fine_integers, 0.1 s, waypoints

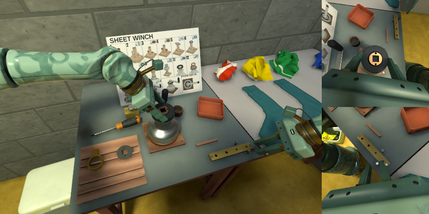R 469 -292 840, 8 57 -82, 99 -14 -1, 24. L 528 40 926, 12 -56 -82, -98 -20 0, 71. Base. Head 6 46. Camera 180 8 1295, 70 7 -72, 10 -100 0
46927,-29204,84010,-20168,-17399,-6360,2389,52836,3961,92602,20760,-16923,6581,7103,0,0,0,996,7969

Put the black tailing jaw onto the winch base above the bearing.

46961,-29181,83993,-20085,-17511,-6327,2389,52781,3980,91888,20901,-16819,6541,6524,20,26,2,1021,7975
